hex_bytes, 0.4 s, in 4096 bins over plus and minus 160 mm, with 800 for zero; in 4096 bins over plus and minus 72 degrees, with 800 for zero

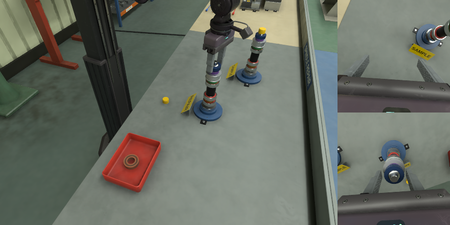R 155 431 659, -1 100 0, -66 -1 -75, 54. L 274 456 1055, 34 94 1, 2 0 -100, 110. Base. Camera 1477, -1 71 70, 100 1 0

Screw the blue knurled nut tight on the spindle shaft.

80380980980980B2BB8247FF8007FF800800800000800800800
